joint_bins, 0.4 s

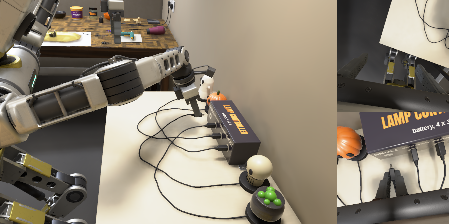R joints 112 10 -112 67 -85 71 -116, 607 -54 59, 41 -6 -91, -13 -99 1, 12. L joints 153 36 -118 94 -41 101 -130, 364 175 256, 0 0 -100, 0 -100 0, 110. Torso joints 222. Base. Camera 273 -756 519, 27 81 -52, 96 -27 7

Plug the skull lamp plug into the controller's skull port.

123 123 128 114 128 127 120 0 128 128 128 128 128 128 128 255 128 128 128 128
